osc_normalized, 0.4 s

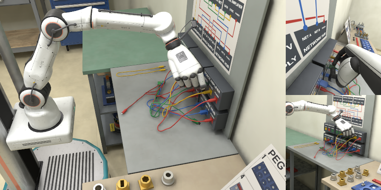R 775 -175 166, 41 2 -91, 5 -100 0, 1, tips 24 51 155, 26 82 157, 9 64 89, -14 62 79, -32 60 72. Base. Camera 428 -953 775, 11 78 -62, 99 -16 -3

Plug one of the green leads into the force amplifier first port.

[0.033, 0.008, 0.000, 0.001, 0.001, -0.061, 1.00, 0.007, 0.032, -0.019, 0.011, -0.025, -0.018, 0.000, 0.000, 0.000, 0.000, 0.000, 0.000, 0.000, 0.000, 0.000, 0.000, 0.000, 0.000]
